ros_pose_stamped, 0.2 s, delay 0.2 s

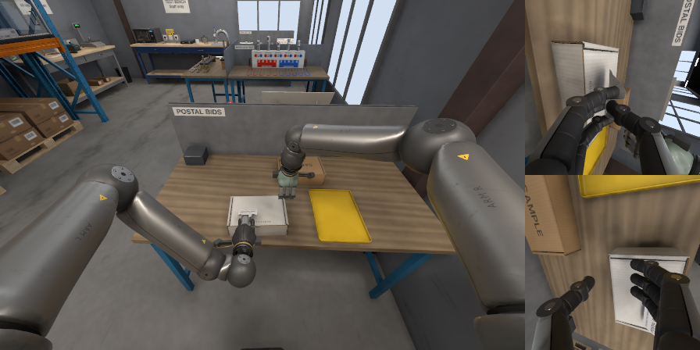R 691 -111 180, 34 0 -94, -94 0 -34, 52, tips 0 -36 145, 23 34 147, 0 34 147, -23 34 146. L 546 47 151, 91 0 -41, 41 -1 91, 0, tips 0 0 142, 23 0 145, 0 -16 146, -23 -2 145. Base. Camera 140 -3 744, 75 -2 -67, -3 -100 0
right_pose: {position: {x: 0.6914, y: -0.1108, z: 0.1803}, orientation: {x: -0.697, y: 0.696, z: -0.122, w: 0.122}}
right_gripper: {position: 0.0521}
right_thumb: {thumb_x: 0.0000, thumb_y: -0.0356, thumb_z: 0.1446}
right_index: {index_x: 0.0230, index_y: 0.0342, index_z: 0.1468}
right_middle: {middle_x: 0.0000, middle_y: 0.0342, middle_z: 0.1466}
right_ring: {ring_x: -0.0230, ring_y: 0.0343, ring_z: 0.1463}
left_pose: {position: {x: 0.5457, y: 0.0473, z: 0.1513}, orientation: {x: 0.597, y: 0.593, z: 0.384, w: 0.381}}
left_gripper: {position: 0.0000}
left_thumb: {thumb_x: 0.0000, thumb_y: -0.0003, thumb_z: 0.1419}
left_index: {index_x: 0.0230, index_y: 0.0004, index_z: 0.1449}
left_middle: {middle_x: 0.0000, middle_y: -0.0157, middle_z: 0.1458}
left_ring: {ring_x: -0.0230, ring_y: -0.0023, ring_z: 0.1449}
base: {forward: 0.0000, left: 0.0000, turn_left: 0.000}

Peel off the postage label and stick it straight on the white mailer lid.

right_pose: {position: {x: 0.6964, y: -0.1104, z: 0.1837}, orientation: {x: -0.695, y: 0.694, z: -0.135, w: 0.133}}
right_gripper: {position: 0.0600}
right_thumb: {thumb_x: 0.0000, thumb_y: -0.0392, thumb_z: 0.1446}
right_index: {index_x: 0.0230, index_y: 0.0371, index_z: 0.1468}
right_middle: {middle_x: 0.0000, middle_y: 0.0370, middle_z: 0.1466}
right_ring: {ring_x: -0.0230, ring_y: 0.0378, ring_z: 0.1463}
left_pose: {position: {x: 0.5984, y: 0.0164, z: 0.1482}, orientation: {x: 0.597, y: 0.592, z: 0.384, w: 0.381}}
left_thumb: {thumb_x: 0.0000, thumb_y: -0.0019, thumb_z: 0.1410}
left_index: {index_x: 0.0230, index_y: -0.0001, index_z: 0.1449}
left_middle: {middle_x: 0.0000, middle_y: -0.0117, middle_z: 0.1448}
left_ring: {ring_x: -0.0230, ring_y: -0.0025, ring_z: 0.1448}
base: {forward: 0.0001, left: 0.0000, turn_left: 0.000}
